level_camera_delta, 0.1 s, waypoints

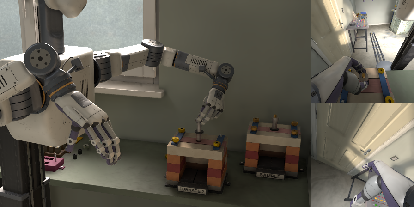R -136 405 939, 0 100 0, 91 0 -41, 96, tips 15 -12 123, 21 106 124, 4 106 125, -13 107 122, -28 104 102. L 184 621 1776, -51 86 1, -4 -3 100, 23, tips 14 -28 124, 24 -66 125, 7 -66 125, -10 -43 56, -22 -42 51. Base. Camera 896, 0 30 95, 100 0 0

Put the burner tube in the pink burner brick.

R500501500t500500500 L500506500500500500485t506462483i497520493m499519492r501501500l501501501 B500500500
